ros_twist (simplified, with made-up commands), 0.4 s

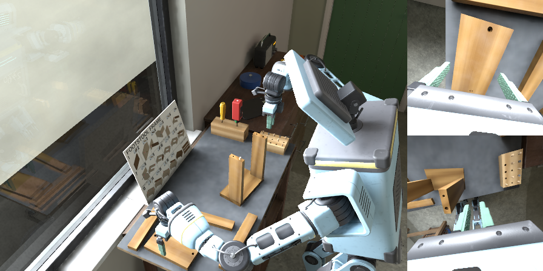R 371 -174 1132, 0 0 -100, 0 -100 0, 22. L 557 391 905, 0 0 -100, -3 -100 0, 110. Base. Camera 37 1062 2078, 37 -69 -62, -89 -45 -4

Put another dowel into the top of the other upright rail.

right_twist: {linear: {x: -0.035, y: -0.210, z: -0.105}, angular: {x: 0.00, y: 0.00, z: 0.00}}
right_gripper: {position: 0.022}
left_twist: {linear: {x: 0.000, y: 0.000, z: 0.000}, angular: {x: 0.00, y: 0.00, z: 0.00}}
left_gripper: {position: 0.110}
cmd_vel: {linear: {x: 0.000, y: 0.000}, angular: {z: 0.000}}
